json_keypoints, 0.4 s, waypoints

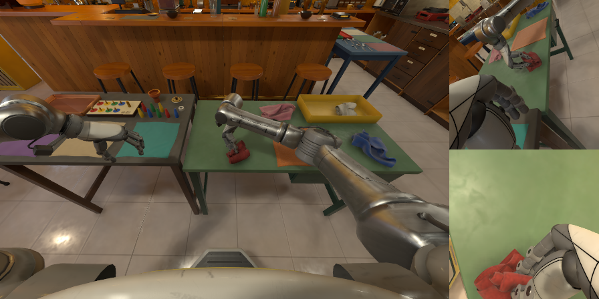R 606 -51 839, -55 -40 -73, 59 43 -68, 6, tips 16 38 136, 25 59 136, 7 60 136, -11 59 131. L 451 341 1003, 0 0 -100, -50 87 0, 71, tips 12 -8 134, 25 -94 136, 6 -95 135, -12 -95 131. Base. Head 0 50. Camera 132 2 1415, 64 0 -77, 0 -100 0
{"right": {"points": [671.6, -2.7, 927.3, 598.1, -56.2, 847.9, 613.5, -45.0, 830.4], "thumb": [16.3, 37.7, 135.5], "index": [25.0, 59.2, 136.0], "middle": [6.6, 60.2, 136.0], "ring": [-11.0, 59.2, 131.3]}, "left": {"points": [450.5, 340.7, 1122.9, 427.9, 380.5, 1003.0, 473.3, 302.0, 1002.7], "thumb": [11.5, -7.6, 134.1], "index": [25.2, -94.4, 135.5], "middle": [6.4, -94.5, 135.1], "ring": [-11.5, -94.9, 131.2]}, "base": [0.0, 0.0, 0.000], "head": [-0.002, 0.871]}

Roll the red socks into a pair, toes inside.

{"right": {"points": [658.3, -11.4, 940.4, 599.7, -53.4, 843.5, 619.1, -39.2, 829.6], "thumb": [16.5, 40.8, 133.1], "index": [24.3, 66.0, 134.3], "middle": [6.5, 63.5, 134.8], "ring": [-11.0, 63.3, 131.4]}, "left": {"points": [450.3, 341.0, 1122.9, 427.5, 381.2, 1003.0, 473.4, 302.0, 1002.7], "thumb": [11.3, -7.7, 134.1], "index": [25.0, -94.9, 135.6], "middle": [5.8, -94.9, 135.3], "ring": [-11.5, -95.1, 131.2]}, "base": [-0.3, 0.1, 0.000]}
